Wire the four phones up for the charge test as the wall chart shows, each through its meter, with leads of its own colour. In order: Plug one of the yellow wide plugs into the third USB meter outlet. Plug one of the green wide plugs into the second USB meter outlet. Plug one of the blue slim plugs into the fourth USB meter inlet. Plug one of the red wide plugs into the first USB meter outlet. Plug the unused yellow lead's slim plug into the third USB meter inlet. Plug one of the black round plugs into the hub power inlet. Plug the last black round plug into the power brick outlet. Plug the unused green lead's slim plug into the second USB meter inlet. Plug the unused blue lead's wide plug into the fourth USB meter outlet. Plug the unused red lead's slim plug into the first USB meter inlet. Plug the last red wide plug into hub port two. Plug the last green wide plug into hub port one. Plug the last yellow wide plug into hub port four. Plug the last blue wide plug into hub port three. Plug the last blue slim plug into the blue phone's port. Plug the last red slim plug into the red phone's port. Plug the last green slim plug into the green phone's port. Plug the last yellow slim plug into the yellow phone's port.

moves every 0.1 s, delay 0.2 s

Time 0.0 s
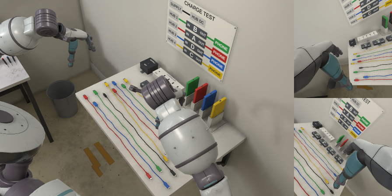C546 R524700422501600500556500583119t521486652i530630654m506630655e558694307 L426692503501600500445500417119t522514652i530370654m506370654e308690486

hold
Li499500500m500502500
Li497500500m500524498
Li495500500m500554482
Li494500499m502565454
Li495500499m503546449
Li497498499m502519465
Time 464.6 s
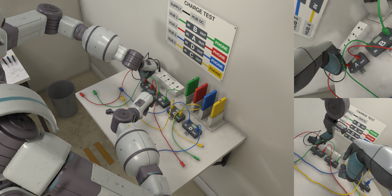C546 R507744470536582545550442564009t524537633i526579635m508554593e515702321 L499751533477593530420500440000t524450652i527428654m509445593e386666537

Lt501486495
hold
hold
L499501499
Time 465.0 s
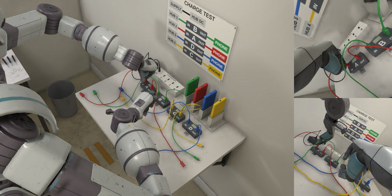C546 R507744470536582545550442564009t524537633i526579635m508554593e515702321 L499751532477593530420500440000t524447651i528427654m509445593e386666537

L499502498
L499503498500498500500
L499504497500497500500
L498505498499501500500
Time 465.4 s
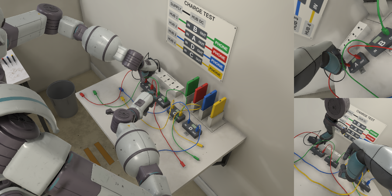C546 R507744470536582545550442564009t524537633i526579635m508554593e515702321 L499751532477593530420500439000t524447651i528426654m509445593e386666537

L498506498499506501500t501495499
L498508500500504501500t502492498i501508498
L498510499500499501500t503490497
L498511499t503487495e503502498
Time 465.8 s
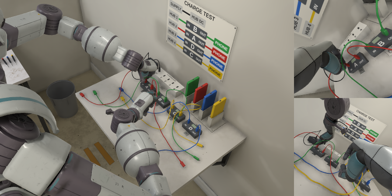C546 R507744470536582545550442564009t524537633i526579635m508554593e515702321 L499751532478593531420501441000t524447652i527426654m509445593e385666537

L498510500t503486494i500509497
L498509500
L498509500499500501500
L498509500
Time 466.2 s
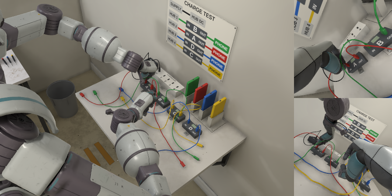C546 R507744470536581545550442564009t524537633i526579635m508554593e515702321 L499752531478593531420501440000t524446651i528425654m509445593e386666537

hold
hold
L499506500t498516502i497500501
L499504500t498523502i497496501
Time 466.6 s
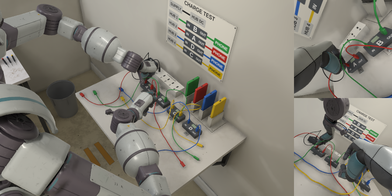C546 R507745470536582545550442564009t524537633i526579635m508554593e515702321 L499752531478593531420501440000t523445651i527424654m509445593e386666537

L499503500t498528502i495491501
Lt499514501i496491500
Lt500503500i498494500
Lt501497500i500499500
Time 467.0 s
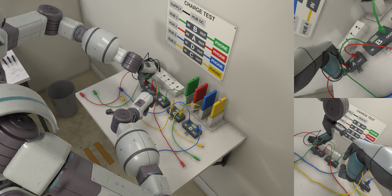C546 R507745470536582545550442564009t524537633i526579635m508554593e515702320 L499753531478593530420500440018t521470653i523418655m509445593e386667537

L500500500
hold
hold
L500499499m500501499
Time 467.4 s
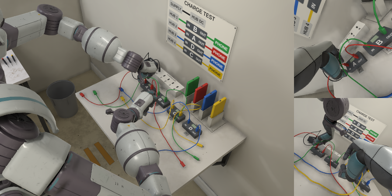C546 R507744470536581545550442564009t524537633i526579635m508554593e515702320 L499753531477593530420500440018t521469653i523415655m509445593e386666537

L501493497
L503484494
L505472491m500500501e505488503
L506462487e506483504
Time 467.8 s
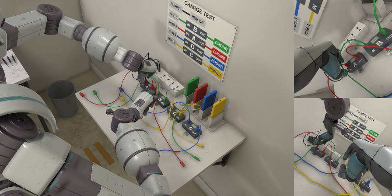C546 R507744470536581545550442564009t524537633i526579635m508554593e515702321 L499750530477593530420500440017t521468653i523415655m509446592e386665537

L502455484e504481504
L496456481499500500500e499482505
L487467483494500496500
L480482485489499493500
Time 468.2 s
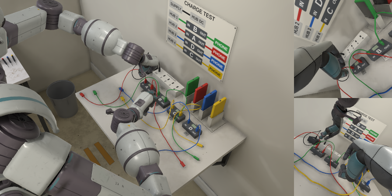C546 R507744470536581545550442564009t524537633i526579635m508554593e515702321 L500735525478593530420501440017t521468653i523415655m509446593e388660538

L473492487486499490500
L470496487485500489500
L467499487484500489500e444499506
L470500487485500490500
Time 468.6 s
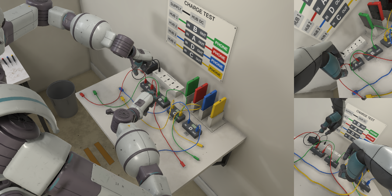C546 R507744470536582545550442564009t524537633i526579635m508554593e515702320 L493727518489598517420501440017t522468653i523415655m509446593e376658541

L480501491490500494500
hold
hold
hold
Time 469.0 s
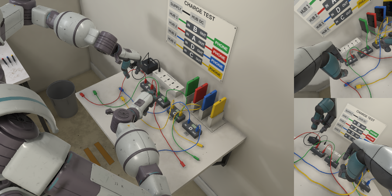C546 R507744470536582545550442564009t524537633i526579635m508554593e515702320 L483727513500600501420500440017t522468653i523415655m509446593e356658543

hold
hold
hold
hold
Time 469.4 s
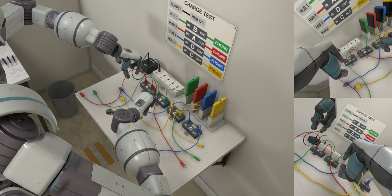C546 R507744470536582545550442564009t524537633i526579635m508554593e515702321 L483728513500600500420500440017t522468653i523415655m509446593e356658543

hold
Lt499505501i499494501
Lt499518503i498479502
Lt500532501i499467500
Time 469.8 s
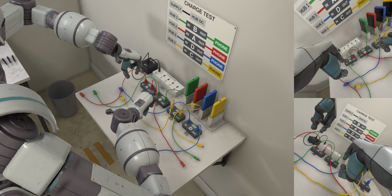C546 R507744470536582545550442564009t524537633i526579635m508554593e515702321 L483728513500600500420500440018t521469653i523415655m509446593e356658543

Lt501535498i500468497
Lt501527496i501477496
hold
hold
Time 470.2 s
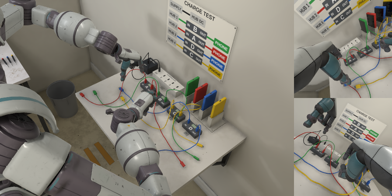C546 R507744470536582545550442564009t524537633i526579635m508554593e515702321 L483728513500600500420500440072t521504654i521378655m509446593e356658543

hold
hold
Rt500496505i499506507
Rt500484516i496521517
Rt502464520i496538518
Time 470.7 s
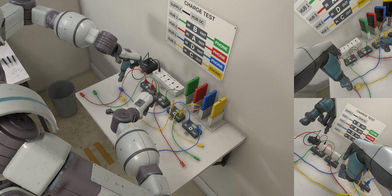C546 R507744470536582545550442564011t524536634i526581638m508554593e515702321 L483728513500600500420500440084t522514652i522372653m509446593e356658543

Rt499461513i497536509
Rt499471503i500525499
Rt496485498
Rt497492498
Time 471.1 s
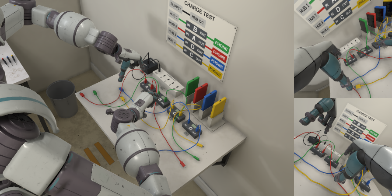C546 R507744470536582545550442564071t525497654i521623655m508554593e515702321 L483728513500600500420500440084t522514652i522372653m509446593e356658543

hold
hold
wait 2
R491488503501500508500t500506501i499499500 L482501501t500499500i500501500
R481476506503500515500t500509501i499495501e505494504 L463502502t500496501i500504501
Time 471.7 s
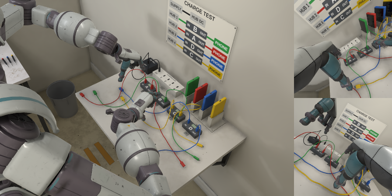C546 R507744470536582545550442564084t521486652i522627653m508554593e515702321 L483728513500600500420500440084t522514652i522372653m509446593e356658543

R473469509505499519500t500511501i500493501e506494507 L448502503t500493501i500507501
R469474510505499519500t500510501i500493500e503498508 L444502503t499491501i499506500
R467482511504499520500t500511500i500494498 L444504502500499500500t499490501i499506499
R467486512504499520500t500511500i500496498 L446502502t500490500i500503498
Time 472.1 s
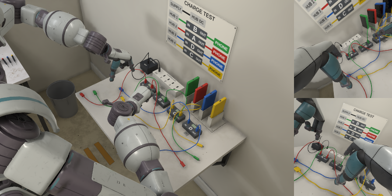C546 R499736473519585549561450562068t521497653i521617656m508554593e516700322 L468728514500600501420500440073t522508653i522383656m509446593e344656543

R464494512504499520500t500511500i500495499 L445503503t500489500i500502498
R463498513505499520500t500510500i500493500e490515511 L445504503t500490500i500503499
R461500514505499520500t500510500i500490500e489516511 L445507503t500492499i500507500
R461501514505499520500t500509500i500490500e487517511 L447513502t501491493i500510495
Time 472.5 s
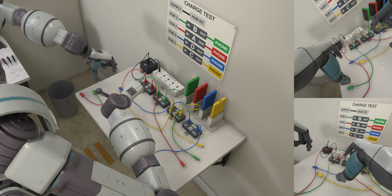C546 R483731478494584554572466560051t521511653i521610655m508554593e515703326 L446729515500600501421501439056t521494653i521388655m509446593e321650539

R460502513505499520500t500509500i500490500e484520511 L452524502499499500500t502490486i501510489
R461502513505499520500t500509500i500489500e483520510 L459533501t502491484i502509485
R461502513505499520500t500509500i501489500e481521510 L464541501t502494487i503508486
R462501514505500519500t500509500i501489500e479521510 L468543501t501494493i502508492
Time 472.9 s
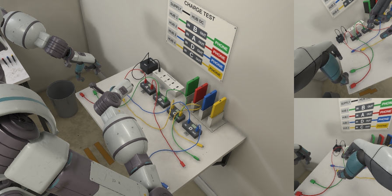C546 R466731484471575560579483559033t521522653i521597655m508554593e509710331 L425737516501600501421501439036t523481643i522402646m509446593e301642532

R463502513505500519500t500499500i500499500e478521509 L471542501t500492497i501509497
R466501512505499517500t501504499i501495499m500500498 L476535501t500490499i501510499
R479501507503499511500t500501500i500498500m500501500 L486521500i501506500
R492500503t500504500i500496500m500500501 L495507500i501505500
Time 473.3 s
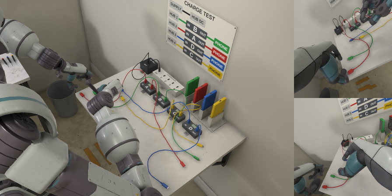C546 R450731490452560564581501559022t521529653i522588655m508554593e501719335 L412754516500600500421501439021t524472634i525413636m509446593e295641528

Rt500503500m500500501 Lt500501500i500502500
R501501499t500504499i500496499 Lt499500500
Rt500501500i500500501 Lt500498500
Ri500500501 Lt500500499i500501499m500500499
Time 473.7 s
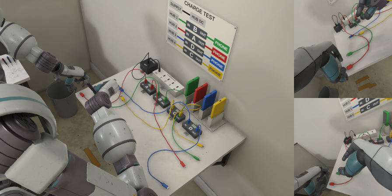C546 R446731491448555565580506560015t522533653i523584654m509554593e498722336 L409757516500600501421501439014t524467633i526419636m509446593e294642528

Rt500505499i501495499m500500498 Lt501498499i501504499m500500498
Rt499500500i500499499m500500501 Lt501500500i500501500m500499500
R500501501t500499500m500500501 L501502500500499500500t500497499i500502499m500500499
R497507504500498500500 L501511500500495500500t499499500i499498500m500500501
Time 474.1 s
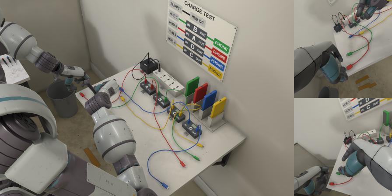C546 R445731491448555565580506560011t522536653i523580654m509554592e498722336 L409757516500600500421501439011t524465633i526422635m509446592e294642528

R494513509500495500500i500501501 L501521501500492500500
R492517511500494500500 L501525501500494500500t500500501i500498501
R493516511501494499500 L500522501501497500500
R496510507 L500516500
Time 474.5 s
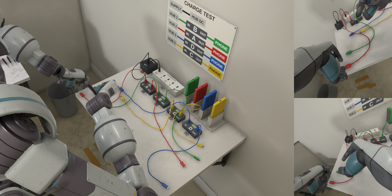C546 R443736493444556562577505564014t522534653i523583655m509554593e498722338 L410764516500600500426500433010t524464633i526420635m509446593e298646529

R499503502 L499511499500499500500
L500505500
hold
hold
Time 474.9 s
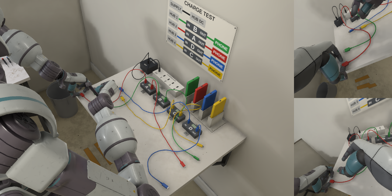C546 R442738495443555561575504566014t522534653i523583655m509554593e498722339 L410769516500600500427501432010t524464633i526420635m509446593e300649530

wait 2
Lt500496500i500504500
Lt500495500i500505500
Li501505500
Lt500497500i501505500
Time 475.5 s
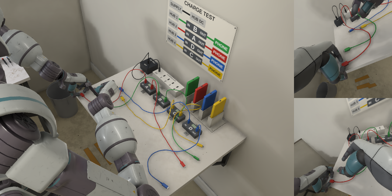C546 R442738495443555561575504566014t522534653i523583655m509554593e498723339 L410769516500600501427501432007t524462633i526422635m509446593e300649530

Li501505500
Lt500502500i500501500
Lt500499498i500502498m500500499
Lt501495497i501505497m500501496
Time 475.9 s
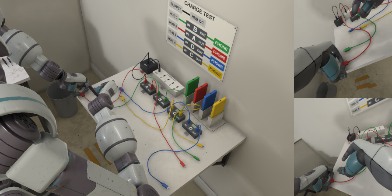C546 R442738495443555561575504566014t522534653i523583655m509554593e498723339 L410769516500600501427501432002t524459634i527427636m509446593e300649530

Lt501492497i501507497
Lt501494498i501506497m500500496
L501498500t501492498i501508497m500500496
L502493500t501492497m500500496
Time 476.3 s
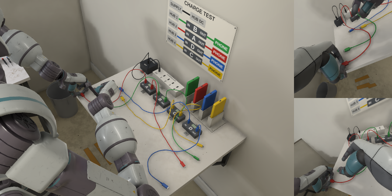C546 R442738495443555561575504566014t522534653i523583655m509554593e498723339 L410769516500600501427501432001t524459632i527428635m509447589e300649530

L507489500497500497500m500500496
L513487501492500493500m500500496
R495508505e499501506 L519487501488500489500
R487521514500499500500e490509514 L522487501487500488500m500500496
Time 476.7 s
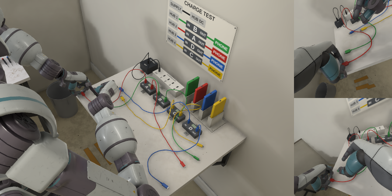C546 R442738495443555561575504566014t522534653i523583655m509554593e498723339 L412766516503600498427501432001t524459633i527428636m509446584e299648530

R481530521e481515518 L521488502487500488500
R481530521 L518490502489499489500
R486520515500500500500 L513492502492499492500m500498499
R493512506 L506497500
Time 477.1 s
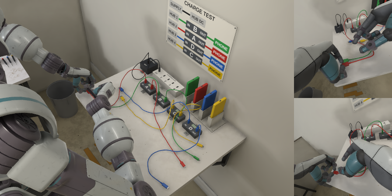C546 R437747501442555560574504567014t522534653i523583655m509554593e494726344 L421760516518596481427500432001t524459633i527428635m509446580e298646529

R499502501500500500500
hold
R500500499
hold
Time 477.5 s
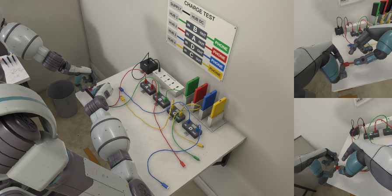C546 R434751504442555560574505567014t522534653i523583655m509554593e490729347 L424759516523594476428501431002t524459633i527428635m509444579e297645529

L500500500
hold
hold
R495508502505504503500
R490517503509508505500
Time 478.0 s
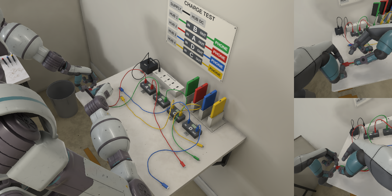C546 R434751504442555560574505567014t522534653i523583655m509554593e490729347 L424759516523594476428501431002t524459633i527428635m509444579e297645529

R485521504507508505500
R487514508505505503500e464519497
R491509510
R494508508
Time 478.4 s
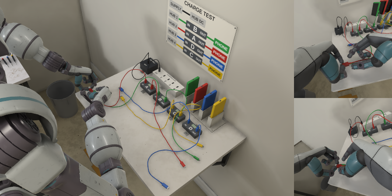C546 R431756505444548568578503562014t522534653i523583655m509554593e476737342 L424759516523594476427500431002t524459633i527428635m509444579e298645529

R498504504500501500500
R499501501
hold
hold
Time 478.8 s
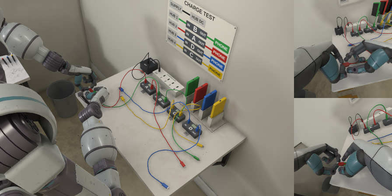C546 R428759508445546570579503561014t522534653i523583655m509554593e470740344 L424759516523594476428501431002t524458633i527428636m509444579e297645529

hold
hold
Rt500502501i500495500
Rt500504501i501494500
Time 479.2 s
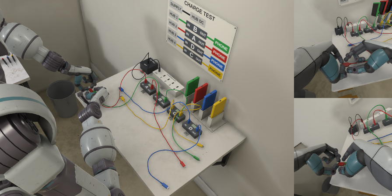C546 R428759508445546570579503561014t522534653i523583655m509554593e470740344 L424759516523594476428501431002t524458633i527428636m509444579e297645529

Rt500505500i501493500
Rt500506500i501494500
Rt499506500i500494500
Rt500505500
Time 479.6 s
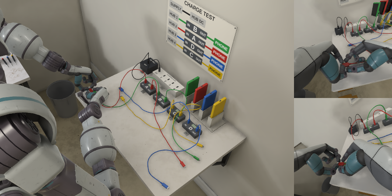C546 R428759508445546570579503561007t522538654i524576655m509554593e470740344 L424759516523594476428501431002t524458633i527428636m509444579e297645529

Rt500504499i501495499
Rt501511496i502488496m500500497
Rt501517494i503481493m500499496
Rt502521493i504478492m500499496
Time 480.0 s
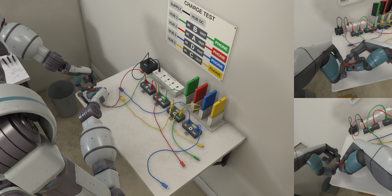C546 R428759508445546570579503561003t521541654i524574656m509554593e470740344 L424759516523594476428501431002t524458633i527428636m509444579e297645529

Rm500500496
Rm500500496
Rm500500496
Ri502479492m500500496
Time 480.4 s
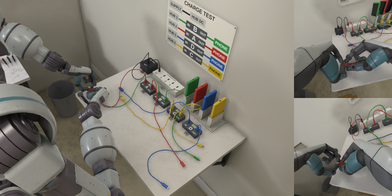C546 R428759508445546570580503561000t521542653i525573655m509554588e470740344 L424759516523594476428501431002t525459633i527429635m509444579e297645529

hold
Rt505519494m500500498
Rt507519494
Rt508519494
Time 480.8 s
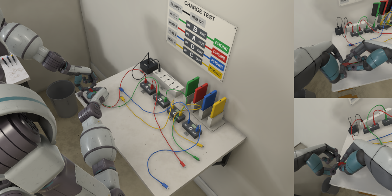C546 R428759508445546570580503561000t521542653i525573655m509554583e470740344 L424759516523594476428501431002t525459633i527429635m509444579e297645529

hold
Rt505519494
hold
hold
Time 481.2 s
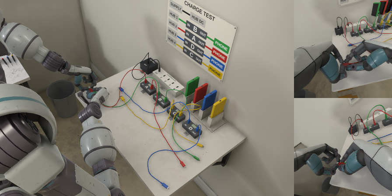C546 R428759508445546570579503561001t524542653i525572655m509554582e470740344 L424759516523594476428501431002t524458633i527428636m509444579e297645529

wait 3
Lt500496499i501504498
Lt500501500i500501500
Li500499500
Lt500501500
Lt500501500i500498500
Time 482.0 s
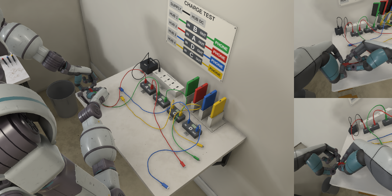C546 R428759508445546570579503561001t524542653i525572655m509554582e470740344 L424759516523594476428501431002t524459633i527428636m509444579e297645529

Lt500502500i500498500
Lt500506501i499495500m500500501
Lt500509501i499491500m500501506
Lt500507502m500502509
